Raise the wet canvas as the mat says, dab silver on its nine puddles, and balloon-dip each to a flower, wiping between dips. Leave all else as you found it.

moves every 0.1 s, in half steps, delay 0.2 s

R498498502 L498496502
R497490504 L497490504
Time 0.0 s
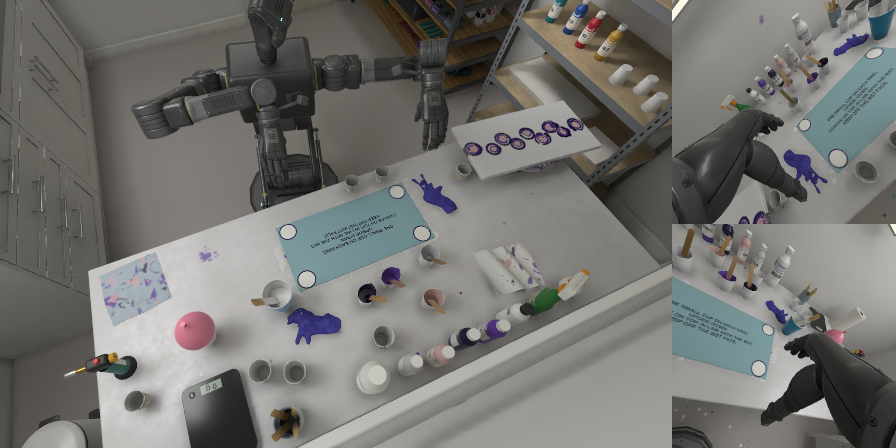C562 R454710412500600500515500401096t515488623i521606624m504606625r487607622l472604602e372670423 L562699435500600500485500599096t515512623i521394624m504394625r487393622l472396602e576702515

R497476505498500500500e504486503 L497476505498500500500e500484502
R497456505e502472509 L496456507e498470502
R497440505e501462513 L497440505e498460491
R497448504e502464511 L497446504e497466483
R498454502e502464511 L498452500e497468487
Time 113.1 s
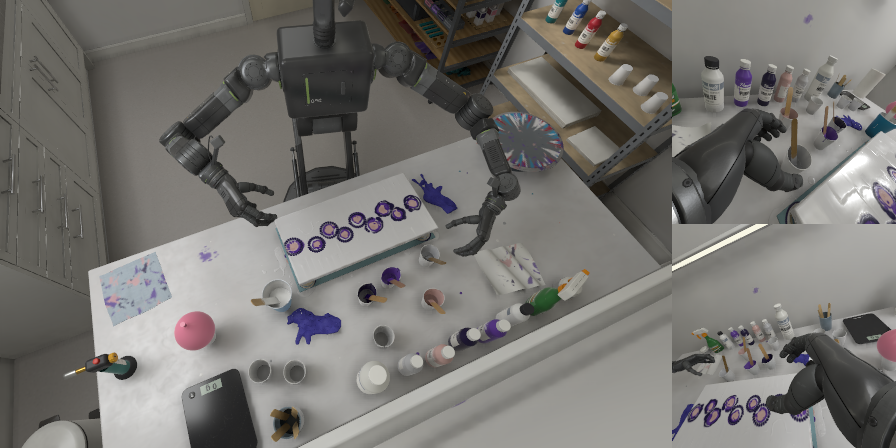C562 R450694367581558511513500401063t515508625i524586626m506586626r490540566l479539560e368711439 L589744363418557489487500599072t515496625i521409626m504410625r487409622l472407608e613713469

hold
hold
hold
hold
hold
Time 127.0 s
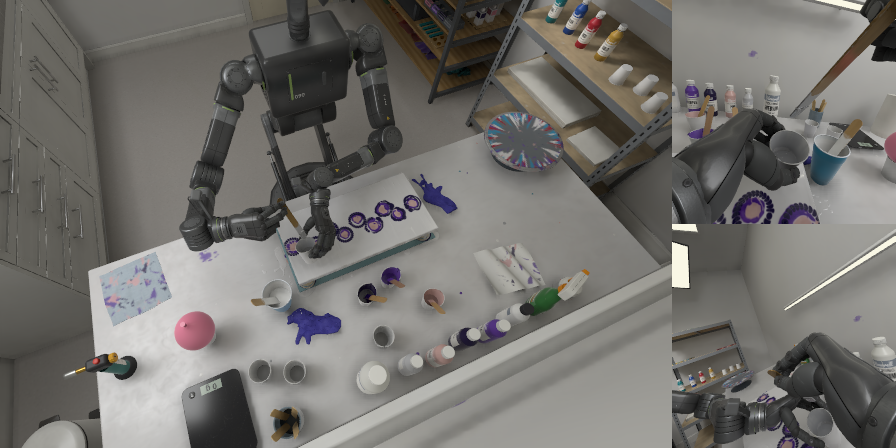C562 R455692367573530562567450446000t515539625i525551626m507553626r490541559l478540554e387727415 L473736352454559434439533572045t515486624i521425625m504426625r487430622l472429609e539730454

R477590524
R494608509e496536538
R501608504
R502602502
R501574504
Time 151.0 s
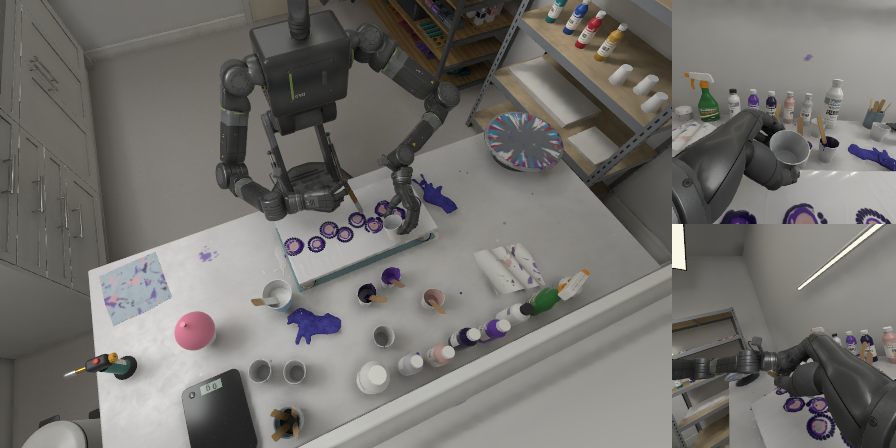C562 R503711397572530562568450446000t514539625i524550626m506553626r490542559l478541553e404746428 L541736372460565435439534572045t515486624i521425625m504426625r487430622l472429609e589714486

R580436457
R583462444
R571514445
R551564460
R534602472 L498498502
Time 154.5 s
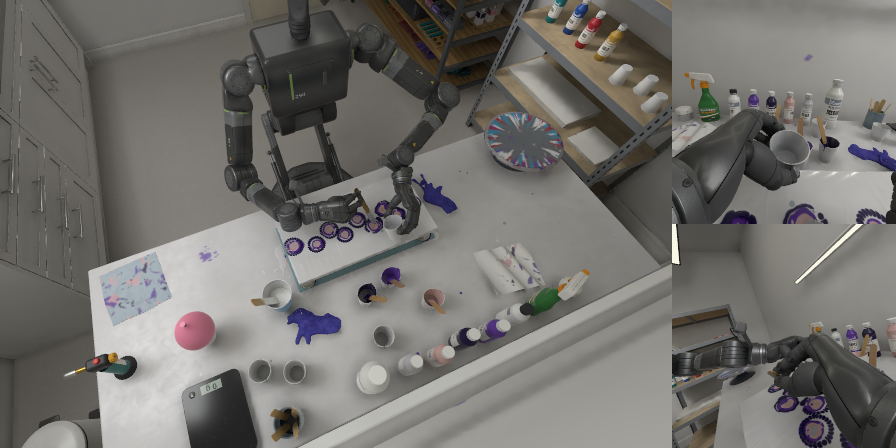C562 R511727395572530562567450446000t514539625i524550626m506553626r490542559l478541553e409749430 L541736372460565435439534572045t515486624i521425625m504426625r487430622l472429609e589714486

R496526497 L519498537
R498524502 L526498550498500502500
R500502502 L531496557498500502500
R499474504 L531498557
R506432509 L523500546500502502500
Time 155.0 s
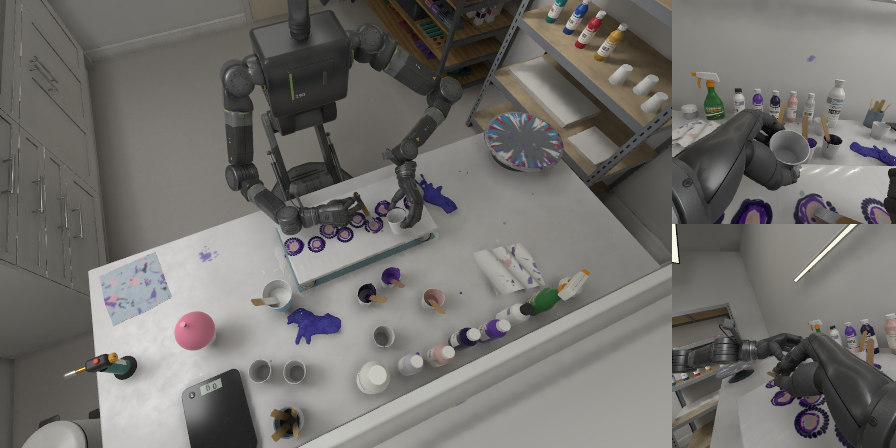C562 R511731394572530562567450445000t515539625i524550626m506553626r490542559l478541553e410750431 L545736379459564435439534572045t515486624i521425625m504426625r487430622l472429609e592713492

R514404521 L514498531
R523388535e498472461 L507498516
R531390549
R540400561
R549414561
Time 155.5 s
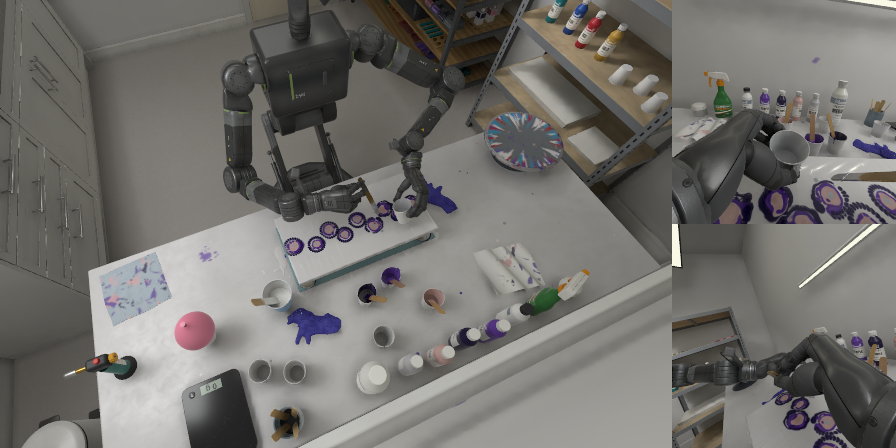C562 R514713398572530562568450446000t515539625i524550626m506553626r490542559l478541553e410747427 L549736387458563435439533572045t515486624i521425625m504426625r487430622l472429609e596712503

R563440519
R573470472 L500496502
R565526450
R547574463
R532604474e516520524
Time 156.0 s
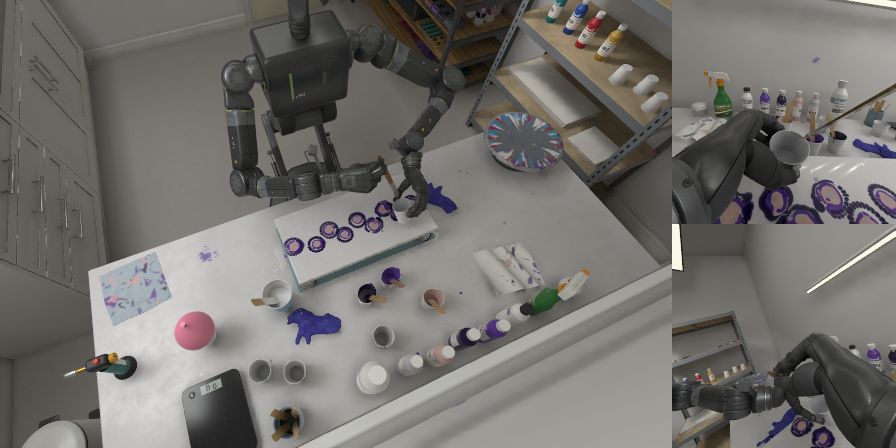C562 R529699402572530562568450446000t515539625i524550626m506553626r490542559l478541553e419740418 L549736387458563435439533572045t515486624i521425625m504426625r487430622l472429609e596712503

R525600479e512516519
R513566484e508508512
R503522496e503504505
R485460511e488492489
R476420519e481486482
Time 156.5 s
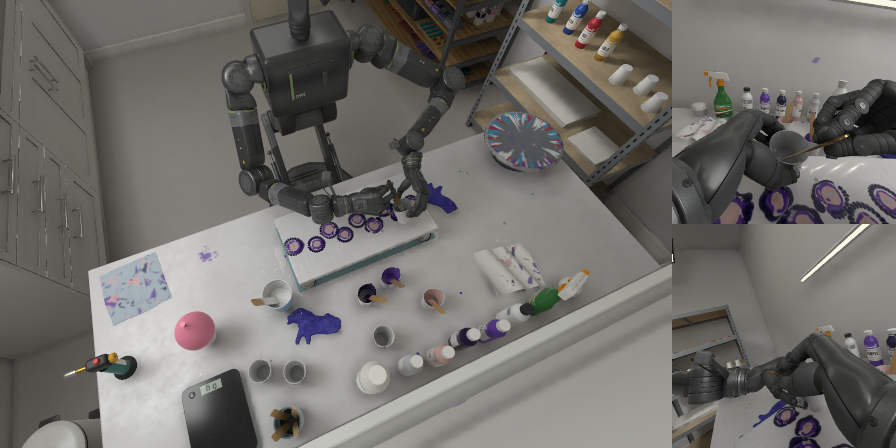C562 R536719397572530562567450446000t515539625i524550626m506553626r490542559l478541553e426743422 L550736387458563435439533572045t515486624i521425625m504426625r487430622l472429609e596711503

R476426518
hold
hold
hold
hold
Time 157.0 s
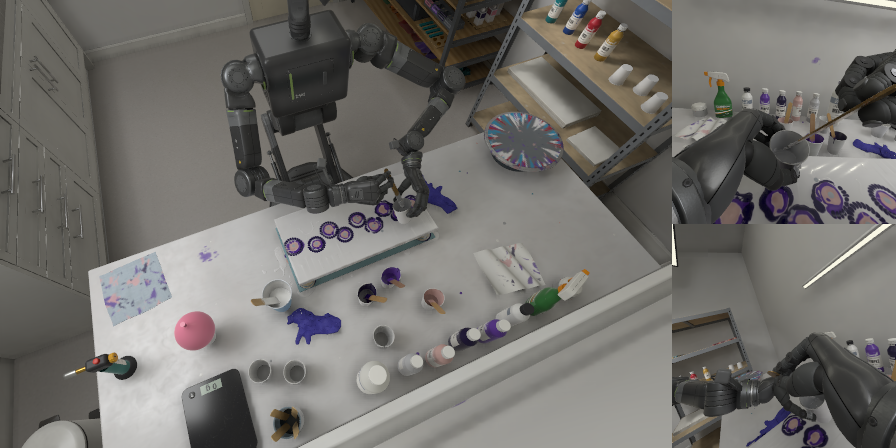C562 R533708399572530562567450446000t515539625i524550626m506553626r490542559l478541553e423741419 L549736387458563435439533572045t515486624i521425625m504426625r487430622l472429609e596712503

R495490503
R485454511
R471424523
R444446544
R425502558
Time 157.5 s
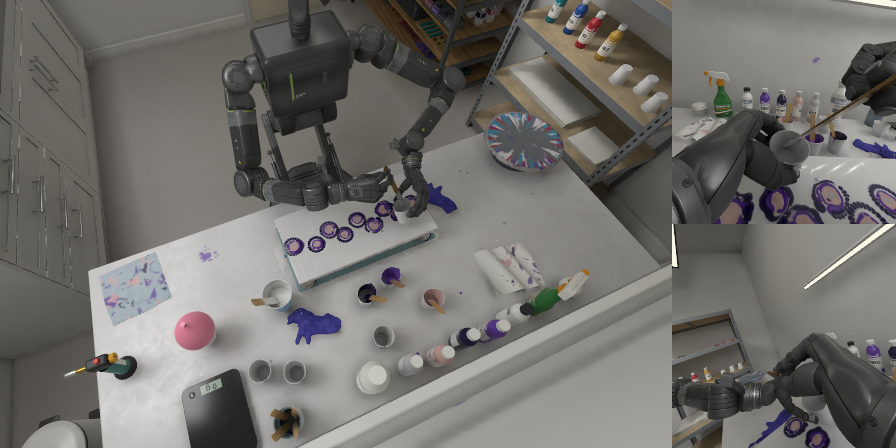C562 R531701401572530562567450446000t515539625i524550626m506553626r490542559l478541553e421739417 L550736387458563435439533572045t515486624i521425625m504426625r487430622l472429609e596712503

R437570548
R464610527
R488636510
R495632505
R497588504
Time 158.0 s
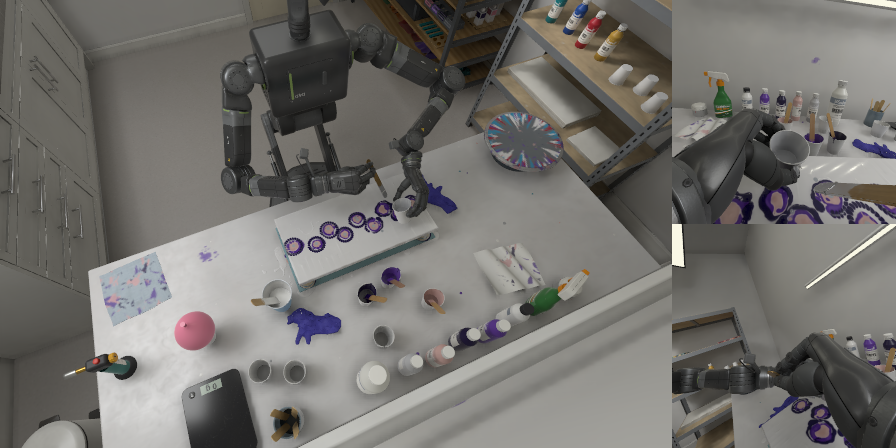C562 R520713409573530562567450445000t515539625i524550626m506553626r490542559l478541553e409745425 L549736387458563435439533572045t515486624i521425625m504426625r487430622l472429609e596712503

R497536504t501511497
hold
hold
hold
hold
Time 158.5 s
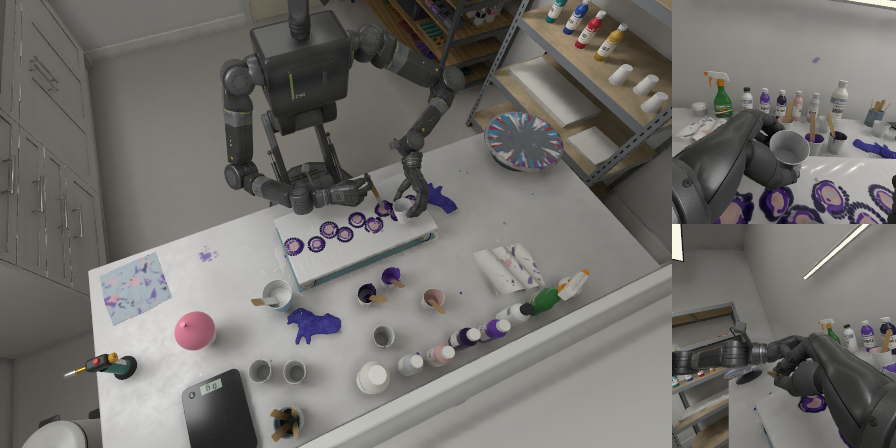C562 R520727410572530562567450445000t514539626i524550626m506553626r490542559l478541553e409752434 L549736387458563435439533572045t515486624i521425625m504426625r487430622l472429609e596712503

hold
hold
hold
hold
R498504502 L504498499
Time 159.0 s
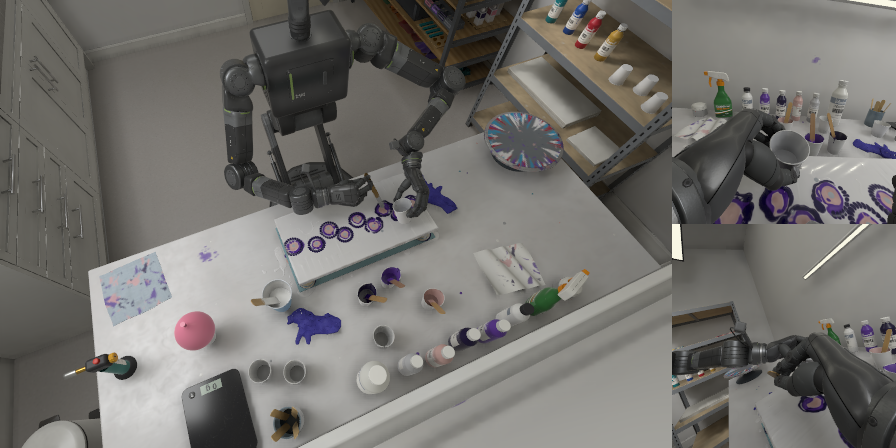C562 R520727410572530562567450446000t514539626i524550626m506553626r490542559l478541553e409752434 L549736387458563435439533572045t515486624i521425625m504426625r487430622l472429609e596712503

R496512501 L513498497e504490501
R496522501 L528496492e505486503
R498522500 L537496487e507484504
R500504500 L546496485e505486503
R500476500 L546498487e505488503
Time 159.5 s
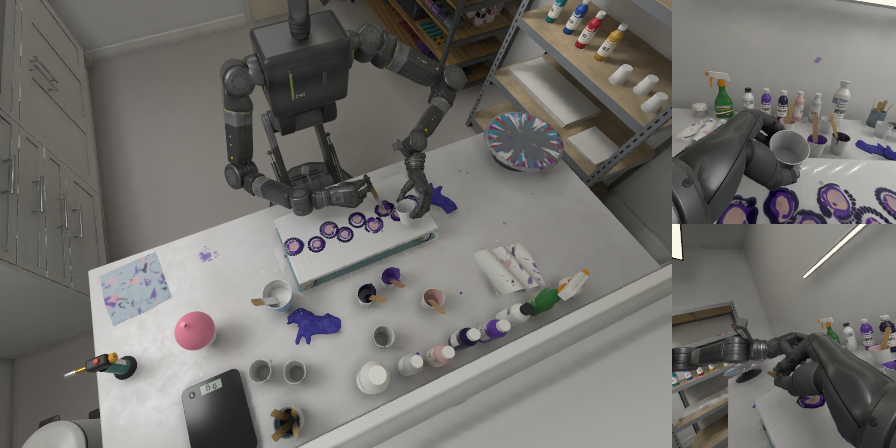C562 R520730410572530562567450445000t514539626i524550626m506553626r490542559l478541553e409752435 L553736386458563435439533572045t515486624i521425625m504426625r487430622l472429609e596710503

R507432497 L537496489e504490503
R518402493 L522498492e502494500
R531386488 L509496496e500496498
R544392485 L502498500e500498500
R557400479
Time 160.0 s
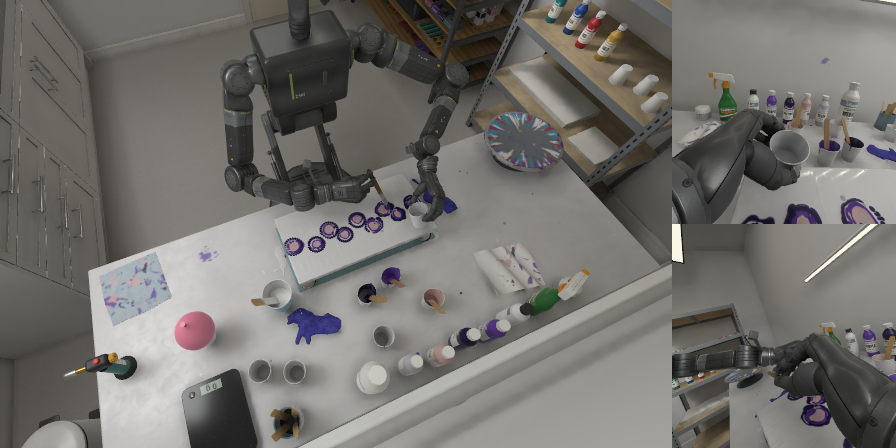C562 R522718409572530562567450446000t514539626i524550626m506553626r490542559l478541553e410749430 L562736383458563435439533572045t515486624i521425625m504426625r487430622l472429609e598708504

R565414473
R574440456
R579472445
R566526448
R547574463
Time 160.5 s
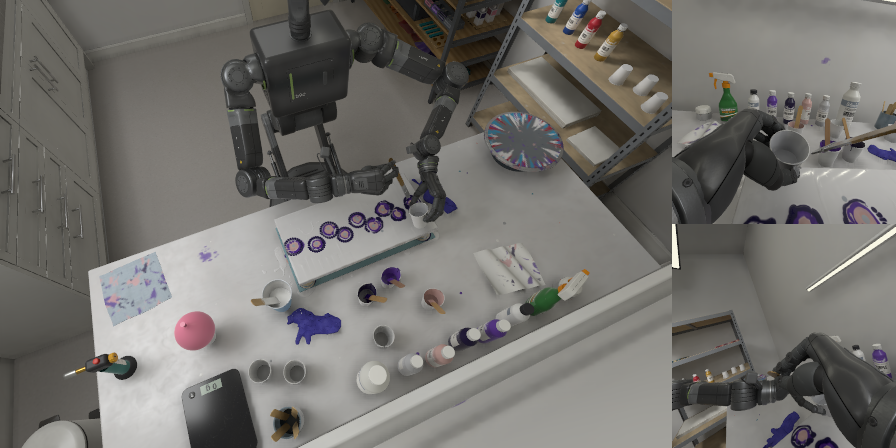C562 R538699401572530562568450446000t514539626i524550626m506553626r490542559l478541553e425738416 L562736383458563435439533572045t515486624i521425625m504426625r487430622l472429609e598707504

R530604474
R525600479 L496496501498500500500
R515566487
R503520496
R486460509e483494484
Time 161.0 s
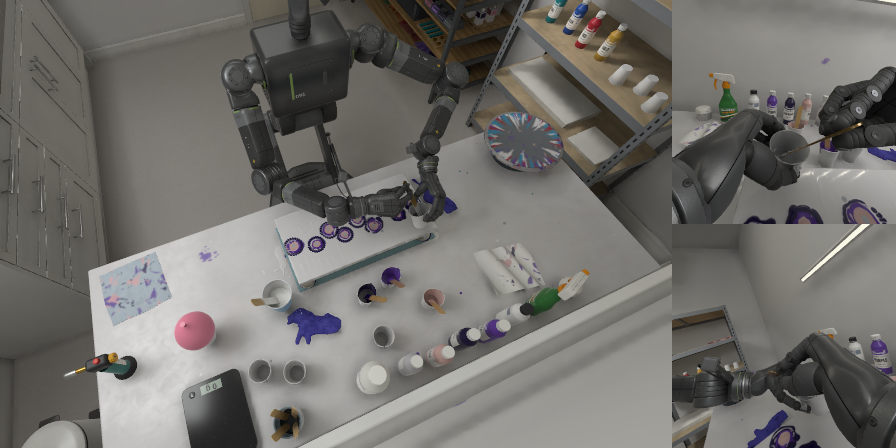C562 R549718393572530563568450446000t514539626i524550626m506553626r490542559l478541553e439738421 L562736383458563434439534572045t515486624i521425625m504426625r487430622l472429609e598708504

R474420517e469486473
R476428516e474484476
R486462509
hold
hold
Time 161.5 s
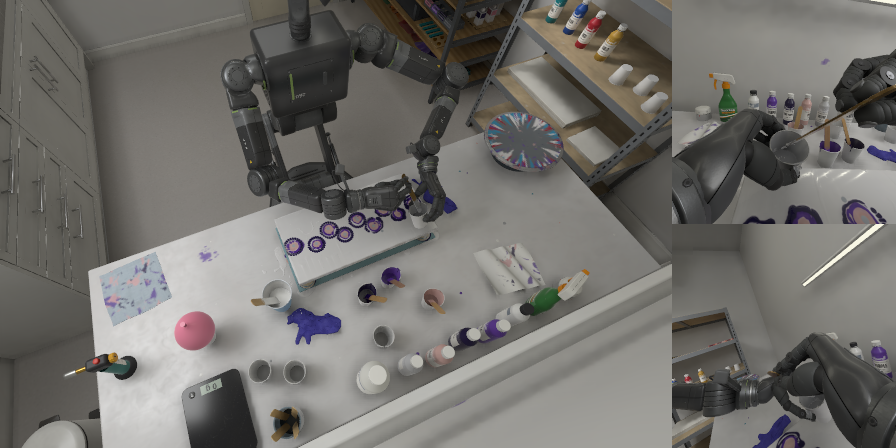C562 R545708395572530562567450446000t514539626i524550626m506553626r490542559l478541553e434736417 L562736383458563434439534572045t515486624i521425625m504426625r487430622l472429609e598708504

hold
R495490503
R485456511
R471424523e469476471
R444444544e437494481
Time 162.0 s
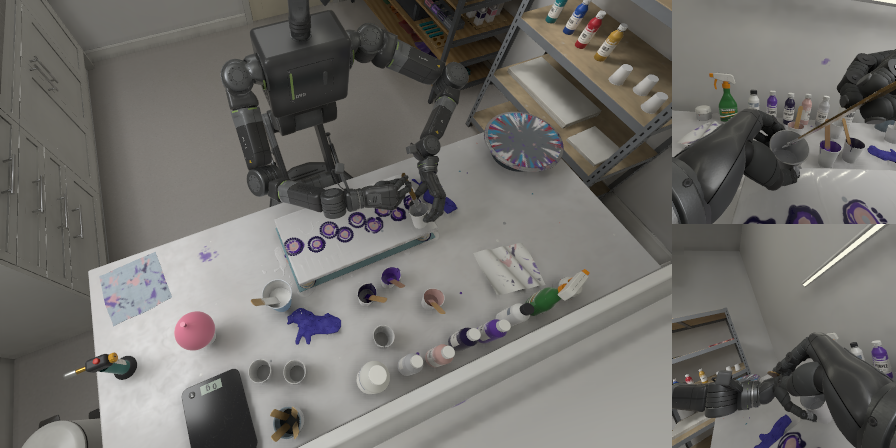C562 R545706396572530562568450445000t514539626i524550626m506553626r490542559l478541553e434736417 L562736383458563434439534572045t515486624i521425625m504426625r487430622l472429609e598708504

R425502558e416526509 L498496502
R437572550t503510497e430556543
R466612528e461562561
R488636510e486560567
R495630505e497552563
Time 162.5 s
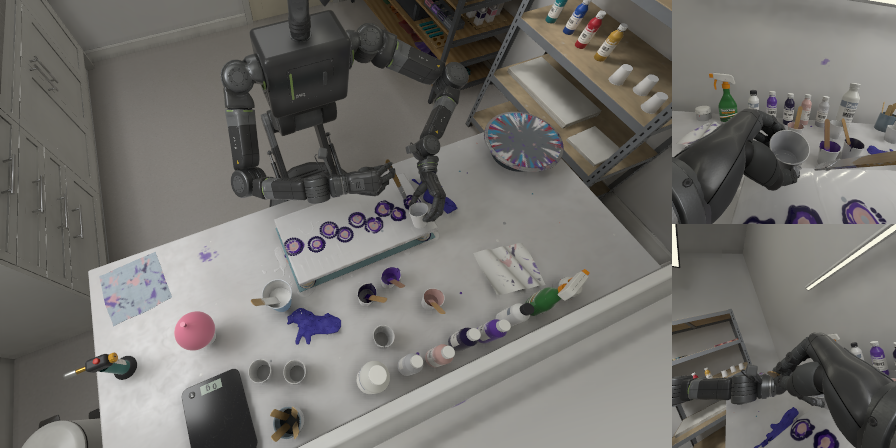C562 R533709405573530562567450445000t515539626i524550626m506553626r490542559l478541553e419742420 L562736383458563434439534572045t515486624i521425625m504426625r487430622l472429609e598708504

R495586503e500532541
hold
hold
R498498502
hold
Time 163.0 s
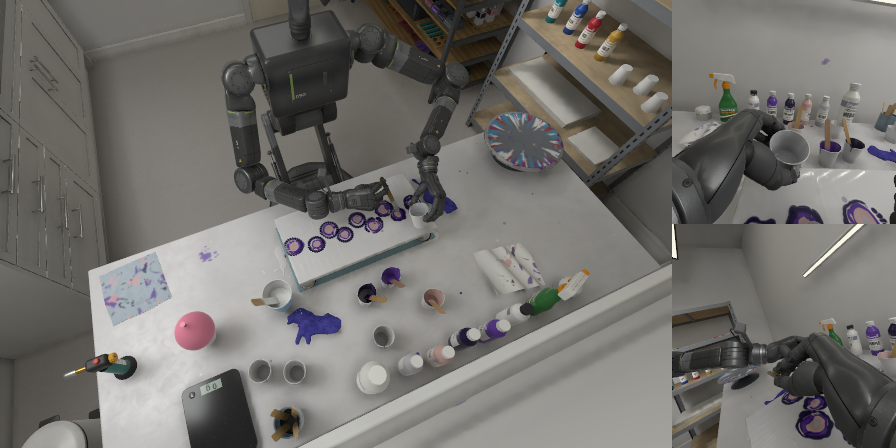C562 R532727406572530562567450445000t515539626i524550626m506553626r490542559l478541553e419749429 L562736383458562434439534572045t515486624i521425625m504426625r487430622l472429609e598708504

hold
hold
L496498501
hold
hold
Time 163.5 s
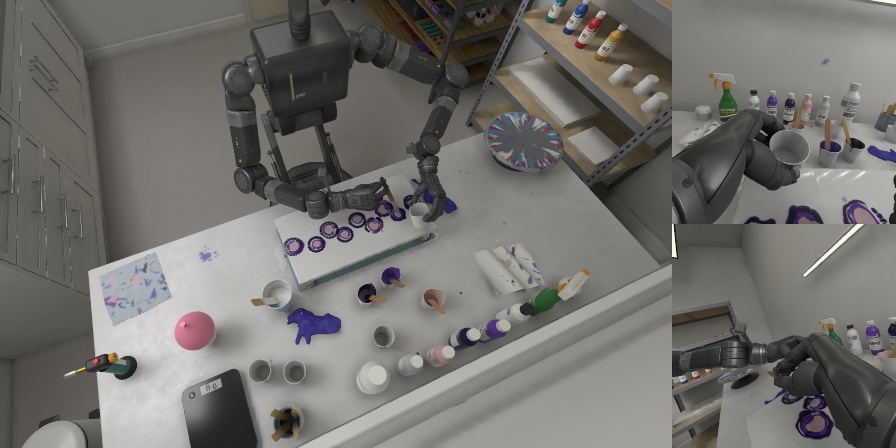C562 R532727406572530562567450446000t515539626i524550626m506553626r490542559l478541553e419749428 L562736383458563434439534572045t515486624i521425625m504426625r487430622l472429609e598708504

L496496499
hold
hold
hold
hold
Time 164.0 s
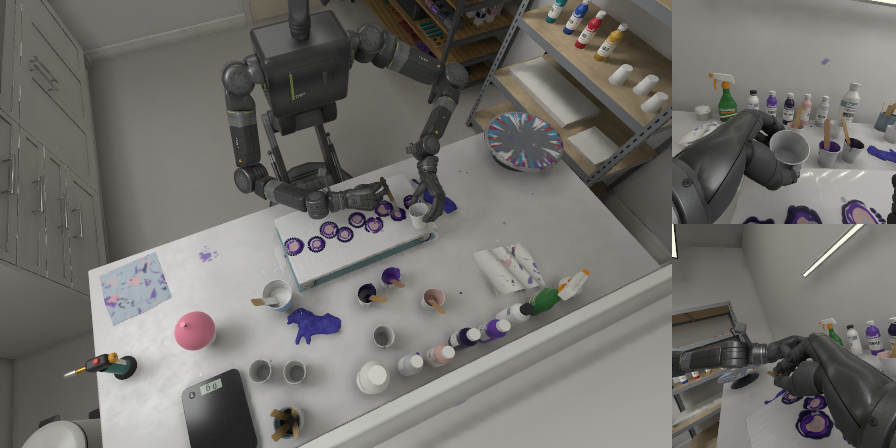C562 R532727406572530562567450446000t515539626i524550626m506553626r490542559l478541553e419749428 L562736382458563434439534572045t515486624i521425625m504426625r487430622l472429609e597708504

hold
hold
hold
hold
R498504502 L507498507
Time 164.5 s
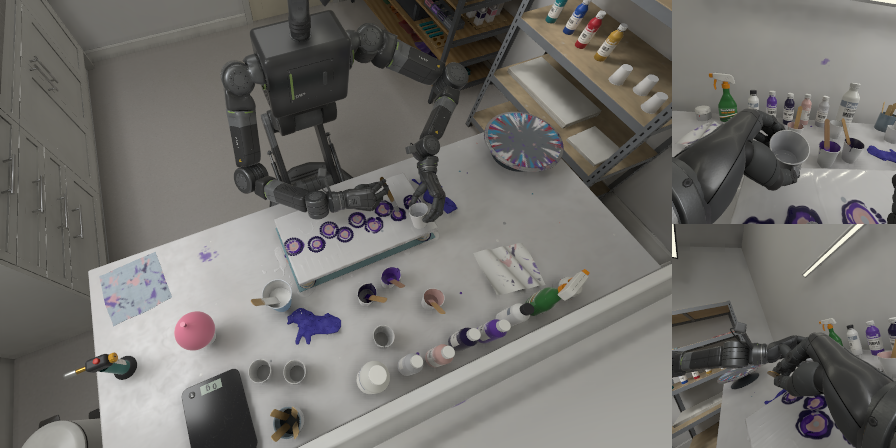C562 R532727406572530562567450446000t515539626i524550626m506553626r490542559l478541553e419749428 L562736382458563434439534572045t515486624i521425625m504426625r487430622l472429609e597708504

R498512502 L515498515
R498522502 L531498529502500498500
R498522502 L541496537
R498504502 L550496543
R500474502 L548498543500498498500
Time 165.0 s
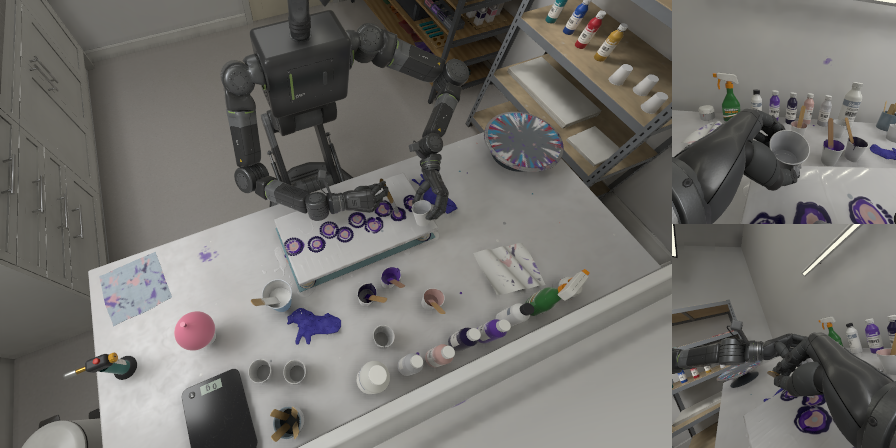C562 R532731406572530562567450445000t515539626i524550626m506553626r490542559l478541553e419750430 L567736387458563435439534572045t515486624i521425625m504426625r487430622l472429609e599706509

R509432508 L538498534
R520402514 L524498523
R534388523 L510498512
R546390532 L505498505
R561400543e542446445
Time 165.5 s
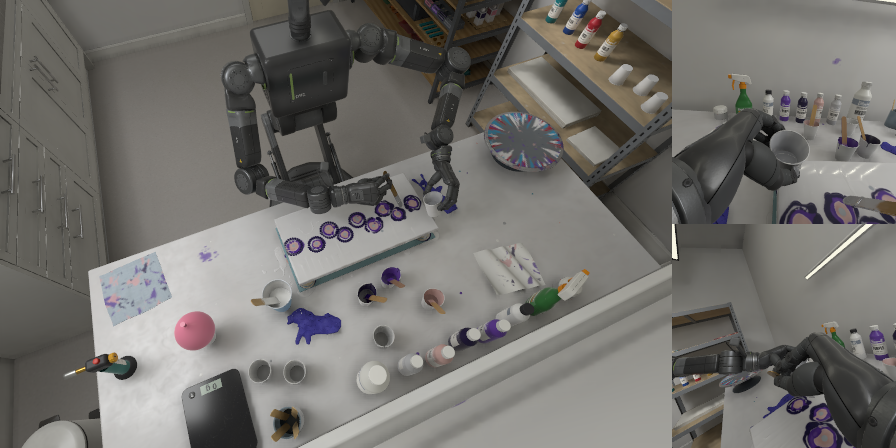C562 R536716408572530562567450446000t515539626i524550626m506553626r490542559l478541553e421745424 L576736394459564435439534571045t515486624i521425625m504426625r487430622l472429609e600702517

R569414541e548438447
R578438506e566440458
R581470466e579456484
R565526450e569490510
R545574460e550518533
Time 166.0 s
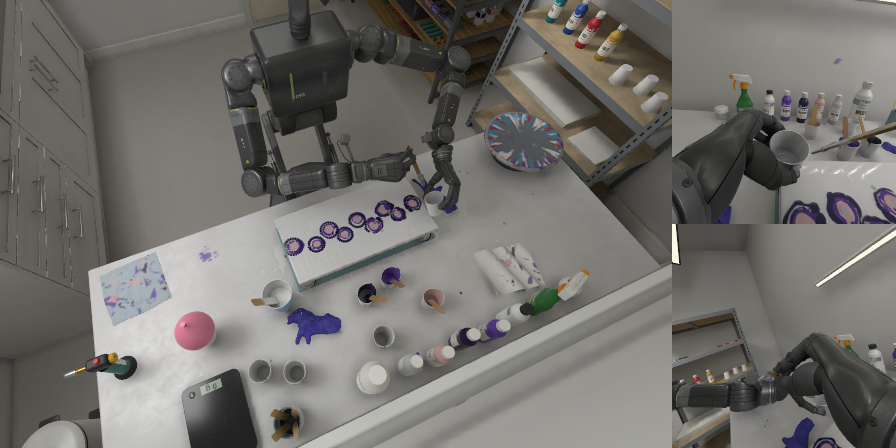C562 R551699413572530562568450446000t515539626i524550626m506553626r490542559l478541553e431734414 L576736394459564435439534571045t515486624i521425625m504426625r487430622l472429609e600702517

R530606474e535536546
R525600479e534530544
R515566487
R503522496
R486458509
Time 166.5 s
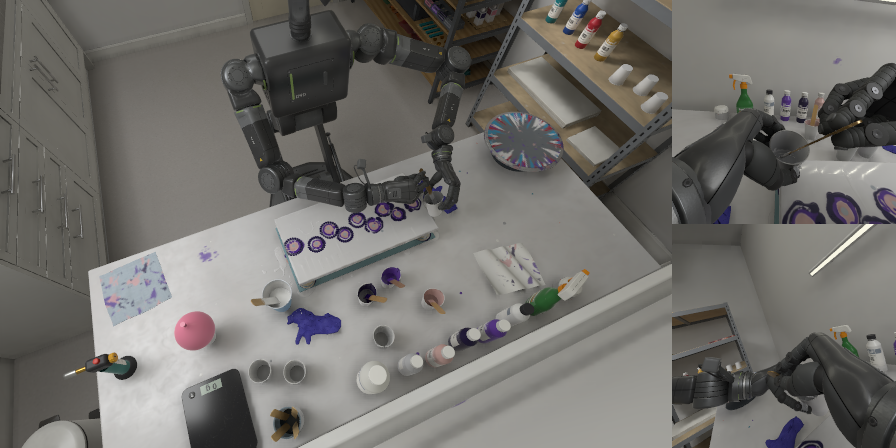C562 R562718404572530563568450446000t515539626i524550626m506553626r490542559l478541553e445737422 L576736394459564435439534572045t515486624i521425625m504426625r487430622l472429609e601702517

R474420517
R476424516t501510496
R488464510
hold
hold
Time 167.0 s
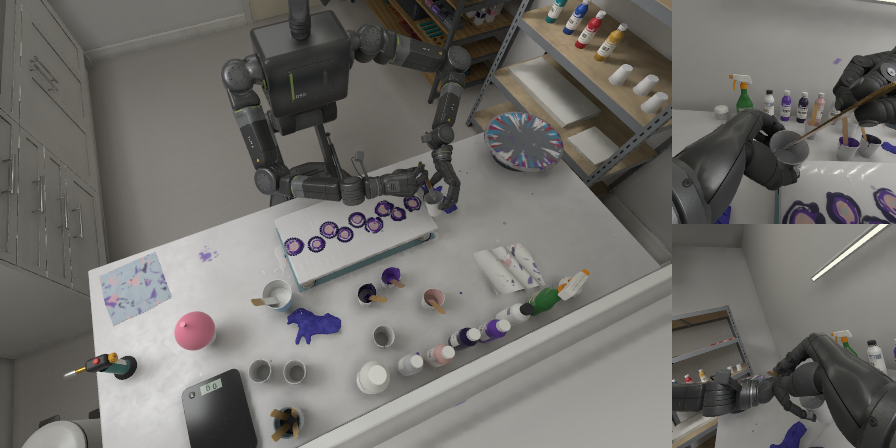C562 R559708406572530562567450446000t515539625i524550626m506553626r490542559l478541553e441735418 L576736394459564435439534572045t515486624i521425625m504426625r487430622l472429609e601702517

hold
R493490503
R483454511
R469424522
R444444544e444488474
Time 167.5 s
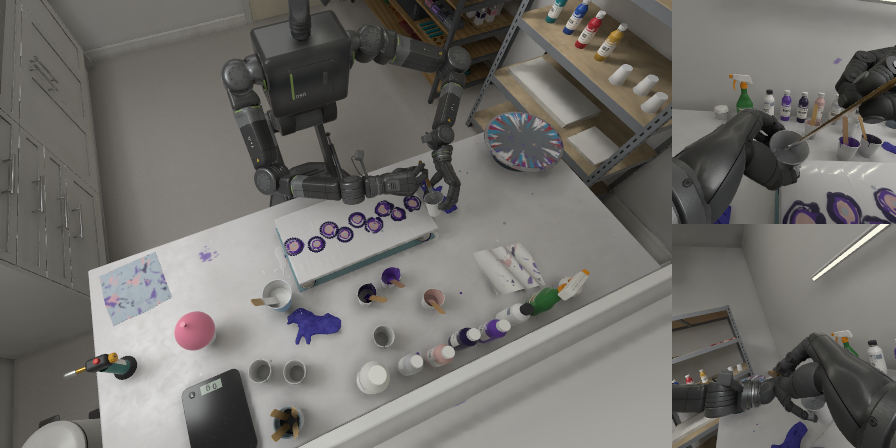C562 R559707407572530562567450445000t514539625i524550626m506553626r490542559l478541553e441734417 L576736394459564435439534572045t515486624i521425625m504426625r487430622l472429609e601702517

R427502558e421522498
R437570550e428552530
R464612527e456566554
R488634510
R497630505
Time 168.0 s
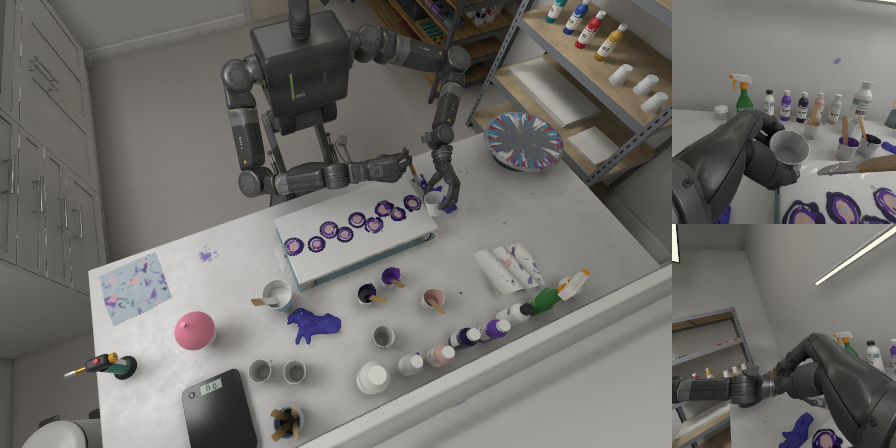C562 R546709416573530562567450445000t514539625i524550626m506553626r490542559l478541553e426739418 L576736394459564435439534572045t515486624i521425625m504426625r487430622l472429609e600702517

R497584505
R495536503
hold
hold
hold
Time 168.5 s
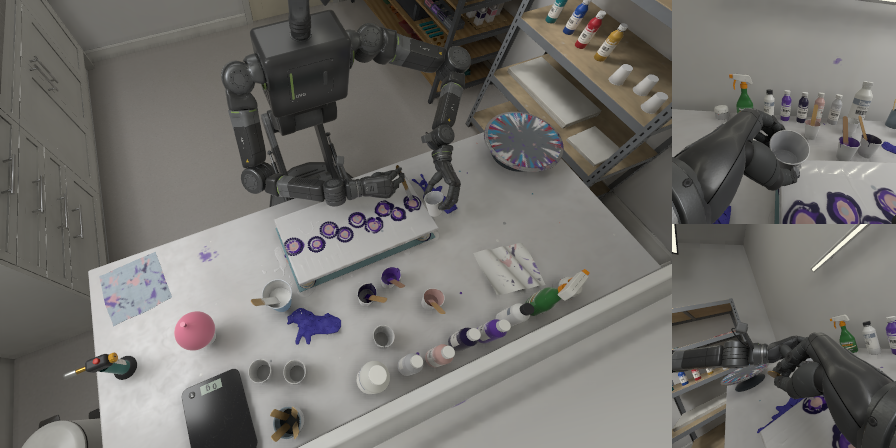C562 R546727417572530562567450446000t514539625i524550626m506553626r490542559l478541553e426747428 L576736394459564435439534572045t515486624i521425625m504426625r487430622l472429609e600702517

hold
hold
hold
hold
hold
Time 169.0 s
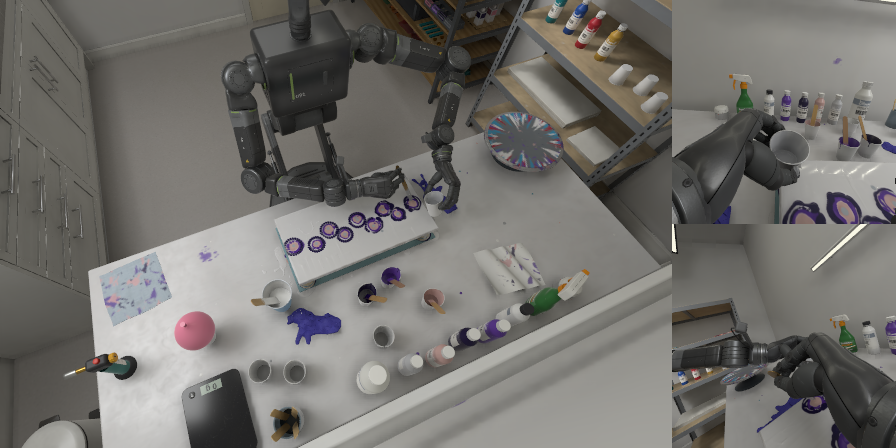C562 R546727417572530562567450446000t514539625i524550626m506553626r490542559l478541553e426747427 L576736394459564435439534572045t515486624i521425625m504426625r487430622l472429609e600702517

hold
hold
R503502496
R507506493t503511497 L498496500
R507516495
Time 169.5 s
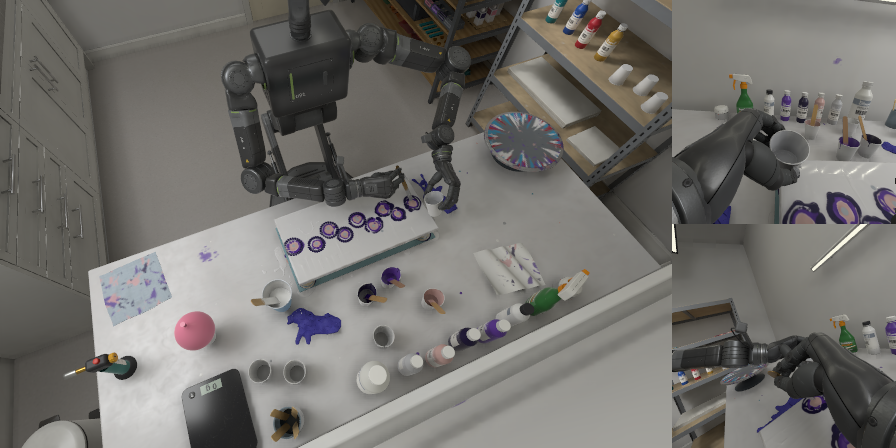C562 R546727417572530562567450446000t514539625i524550626m506553626r490542559l478541553e426747427 L576736394459564435439534572045t515486624i521425625m504426625r487430622l472429609e600702517

R502518498
R500504502 L498496500
R498474502
R498440500 L498496498
R498412498
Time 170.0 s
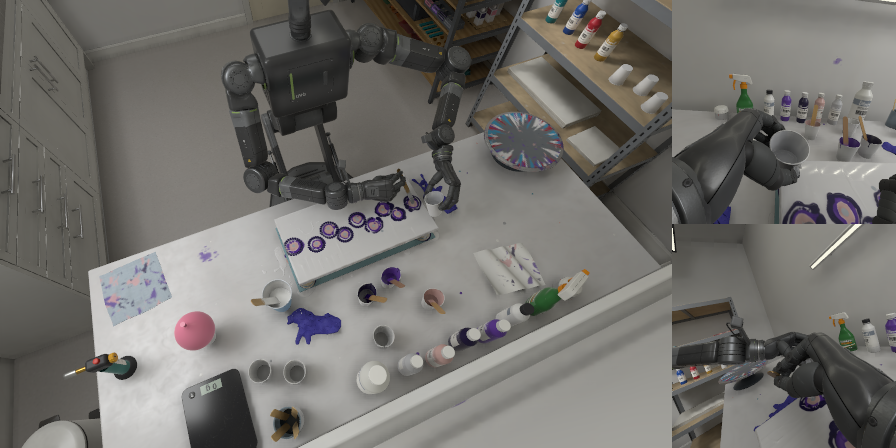C562 R548729416572530562567450446000t515539625i524550626m506553626r490542559l478541553e428748428 L576736393459564435439534572045t515486624i521425625m504426625r487430622l472429609e600702517

R502396498e502452443
R502394498e506446442
R505398497e513446448
R510404490e523448458
R537432469e551454472
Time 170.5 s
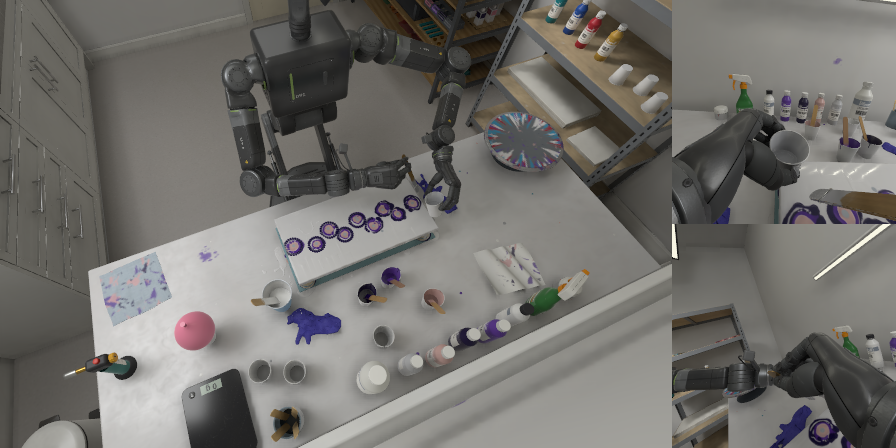C562 R549707415572530562568450446000t515539625i524550626m506553626r490542559l478541553e428737416 L576736393459564435439534572045t515486624i521425625m504426625r487430622l472429609e600702517

R561464449e574462489
R563526450e571492513 L498498502500502502500
R547572463e552518533
R528598475e536534544
R520586482e531528539
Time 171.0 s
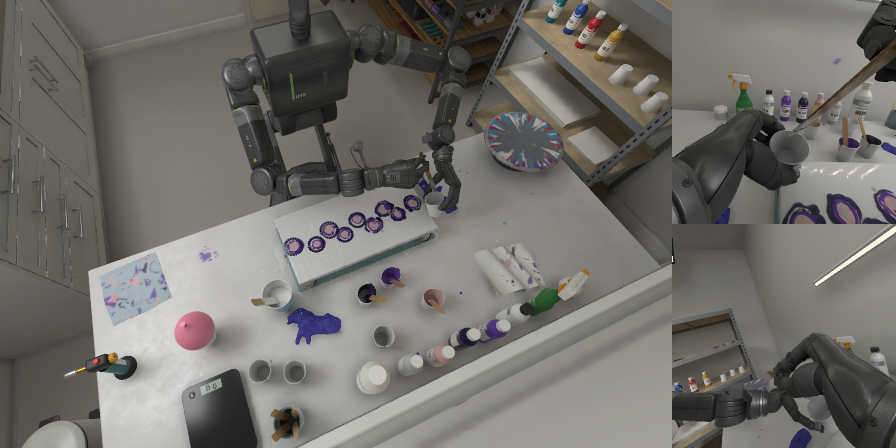C562 R560704406572530563568450446000t515539625i524550626m506553626r490542559l478541553e441731415 L576736393458563435439533572045t515486624i521425625m504426625r487430622l472429609e601702517

R513556488
hold
hold
hold
hold
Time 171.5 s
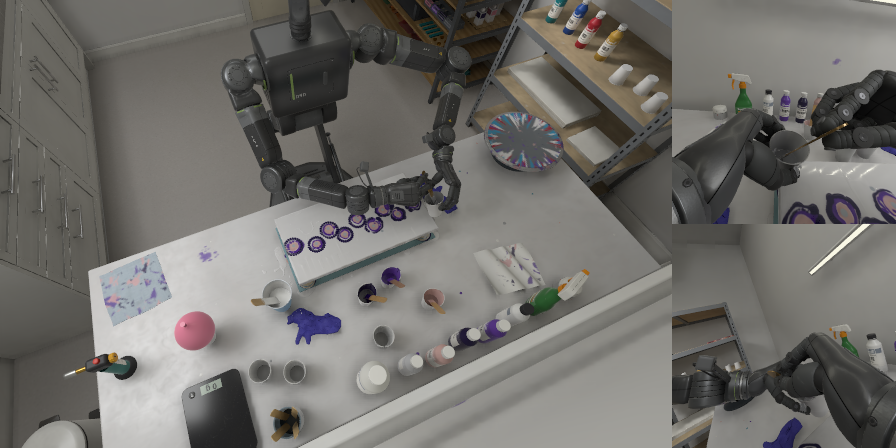C562 R563716403572530562567450446000t515539625i524550626m506553626r490542559l478541553e446735420 L576736393458563435439533572045t515486624i521425625m504426625r487430622l472429609e601702517

hold
hold
R496496501
hold
hold
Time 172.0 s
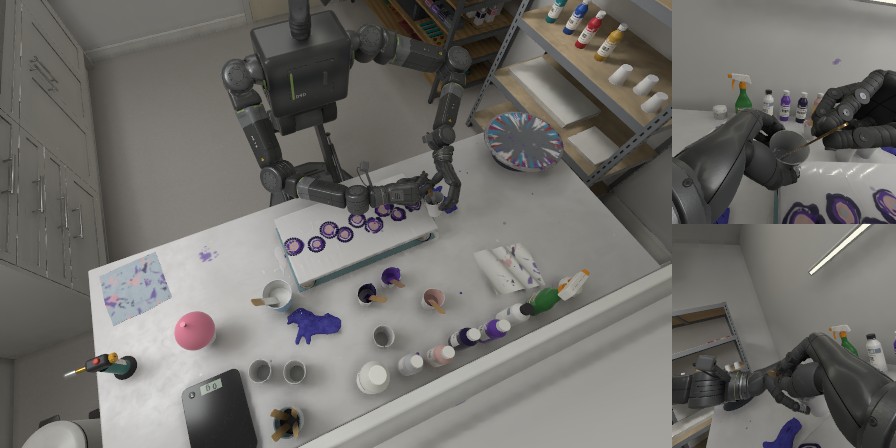C562 R563716403572530562567450446000t515539625i524550626m506553626r490542559l478541553e446735420 L576736393458563435439533572045t515486624i521425625m504426625r487430622l472429609e601702517

hold
R492484498505502505500 L487488501502502500500
R485468495512506511500 L475476501504506501500e506474493
R471444490519512518500 L455458501505512503500e509458487
R457430489524516523500 L436444501509516506500
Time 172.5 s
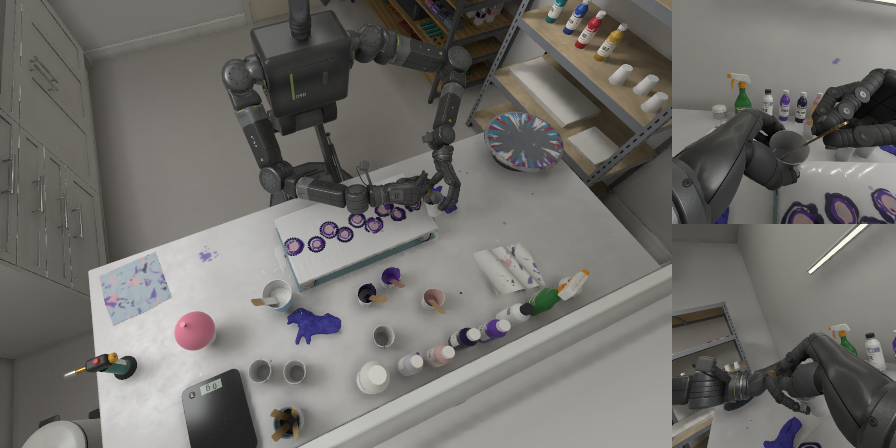C562 R562714403572530562568454443000t515539625i524550626m506553626r490542559l478541553e443734418 L574735393457564436440532573045t515486624i521425625m504426625r487430622l472429609e601700516

R445420489527518526500 L422438502513520509500
R440422486531520527500 L414440503512522511500
R435436480535522528500 L405452503514524511500
R429452477537522528500 L402466502514524511500
R421470476539520528500 L395478503514524509500e496472450
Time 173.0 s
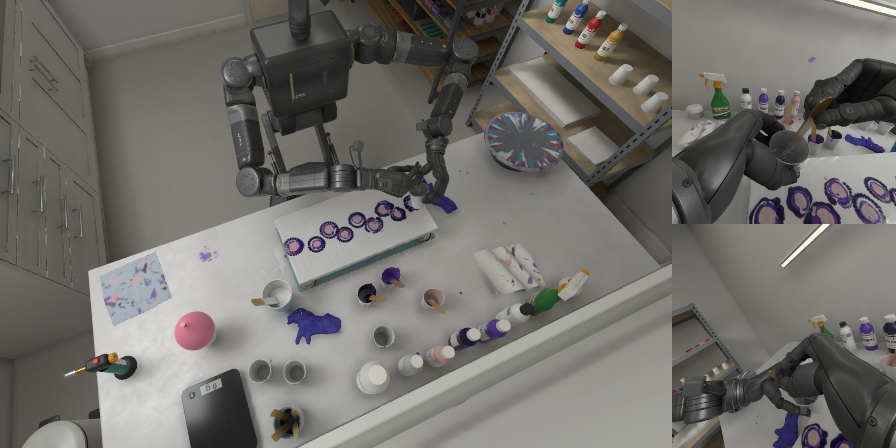C562 R552699400575532558566479427000t515539625i524550626m506553626r490542559l478541553e431722406 L558723394445565448449523583045t515486624i521425625m504426625r487430622l472429609e602691512

R416480472539520527500 L391486502513524509500e493478445
R412490472539520527500 L389490504513524509500e490482441
R410494471538520524500 L391492502512524511500e486484438
R412498474536520522500t501511497m500496498 L395492503512522511500
R417498475533518519500 L403490503511520508500
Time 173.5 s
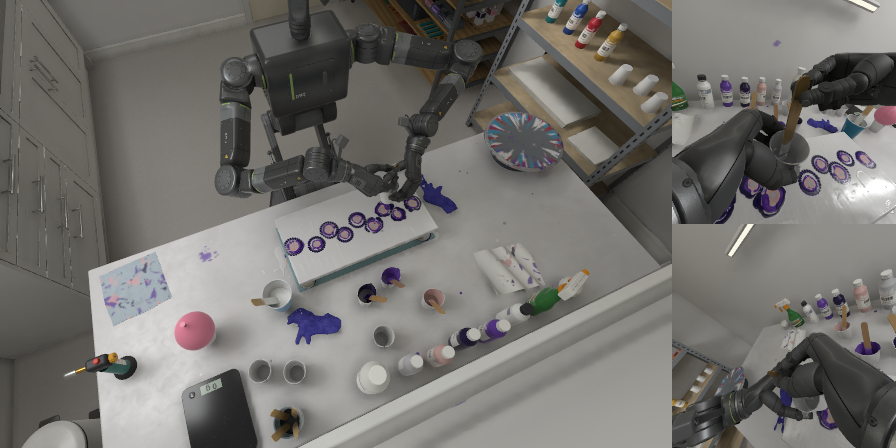C562 R533694393578531555552518416000t515539625i524550626m506553626r490542559l478541553e417715401 L533719395431565468465510593045t515486624i521425625m504426625r487430622l472429609e601685500

R435502480527514516500 L426494503509516506500
R457502483522508513500 L449496502507512504500
R480510488518504510500 L475496501504506503500
R496518489519500508500 L489496502
R504524493519500508500
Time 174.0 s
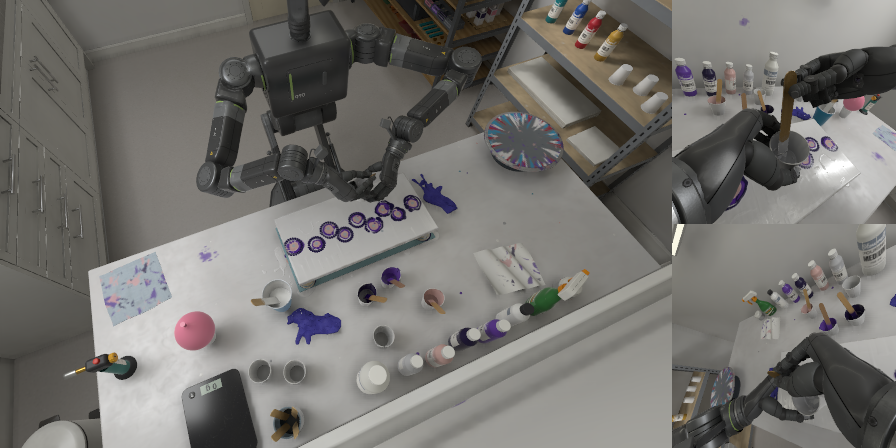C562 R517695387580529553537545419000t515539625i524550626m507553626r490542559l478541553e405711400 L514718396424563483479500598045t515486624i521425625m504426625r487430622l472429609e597682487

R506524493519500508500t501508498i499498500m499497499
R501516496513500507500t500503500i500499500m500499500
Rt500499500i500501500m500501500
Rt500498500
Rt500498499i500501500m500502499
